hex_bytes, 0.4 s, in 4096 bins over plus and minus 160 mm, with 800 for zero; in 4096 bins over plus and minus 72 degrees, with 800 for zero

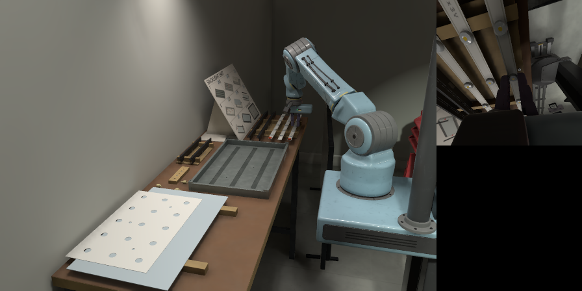R 323 545 1707, 1 100 0, 95 -1 -31, 13. Base. Camera 583, -1 35 94, 100 3 0

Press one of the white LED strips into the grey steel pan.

7C980371E800800800FFF800800800
